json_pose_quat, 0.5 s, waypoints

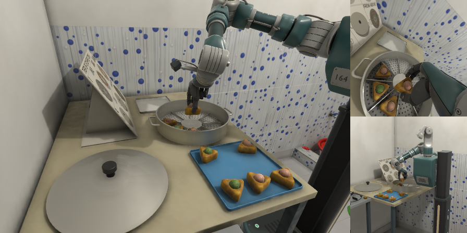R 477 -265 909, 5 -5 -100, -30 -95 3, 43, tips 15 18 124, 24 76 125, 7 76 125, -10 41 61, -22 40 55. Base. Camera 787 320 1194, -34 -83 -45, -93 37 3
{"arm": {"position": [0.477, -0.265, 0.909], "rotation": [0.020, 0.988, -0.149, 0.027], "gripper": 0.043, "thumb": [0.015, 0.018, 0.124], "index": [0.024, 0.076, 0.125], "middle": [0.007, 0.076, 0.125], "ring": [-0.010, 0.041, 0.061], "little": [-0.022, 0.040, 0.055]}, "base": [0.000, 0.000, 0.000]}

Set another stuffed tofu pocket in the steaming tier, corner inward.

{"arm": {"position": [0.506, -0.363, 0.869], "rotation": [0.024, 0.981, -0.193, 0.029], "gripper": 0.028, "thumb": [0.015, 0.021, 0.125], "index": [0.023, 0.074, 0.125], "middle": [0.007, 0.074, 0.124], "ring": [-0.010, 0.040, 0.061], "little": [-0.021, 0.040, 0.055]}}
